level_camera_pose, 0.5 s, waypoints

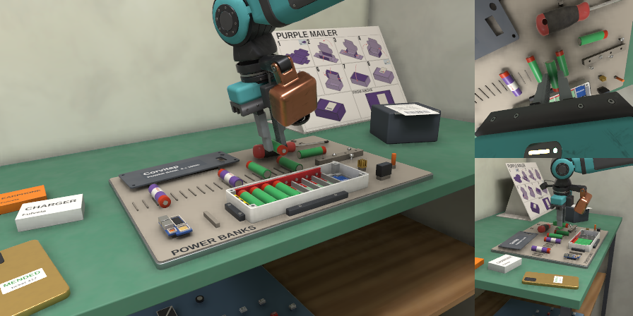R 58 186 641, 19 98 10, 90 -22 39, 16. Camera 1106, -2 32 95, 100 5 0
R515546410519598510590478539016

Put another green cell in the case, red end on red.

R517544402507600503584496446000
